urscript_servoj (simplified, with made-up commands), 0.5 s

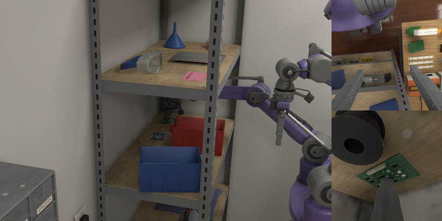R joints 17 52 92 -20 56 41, 730 -480 22, 37 -44 -82, 77 64 0, 0. L joints 9 -41 58 1 84 -9, 151 199 259, 0 0 -100, 0 100 0, 80. Torso joints 316. Camera 205 1534 796, 24 -91 -33, -96 -26 2
right: servoj([0.2947, 0.9106, 1.6134, -0.3551, 0.9792, 0.7120])
right: rq_move(255)
left: servoj([0.1580, -0.7107, 1.0092, 0.0154, 1.4743, -0.1593])
left: rq_move(0)
set_torso([0.316])

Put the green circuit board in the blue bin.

right: servoj([0.3594, 0.8647, 1.6625, -0.3131, 0.9582, 0.6384])
right: rq_move(251)
left: servoj([0.1570, -0.7107, 1.0090, 0.0152, 1.4743, -0.1582])
